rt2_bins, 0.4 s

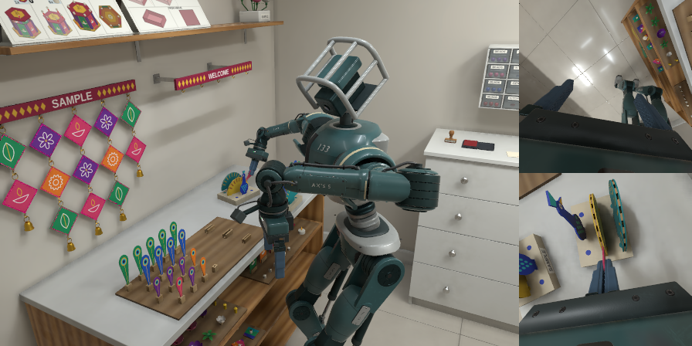R 234 -702 855, 41 32 -86, 59 -80 -2, 1. L 362 408 1081, 0 0 -100, 0 -100 0, 110. Base. Camera 534 1223 1632, -16 -91 -37, -98 19 -3

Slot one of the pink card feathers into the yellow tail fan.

0 129 129 127 128 128 128 198 128 128 128 128 128 128 0 128 128 128
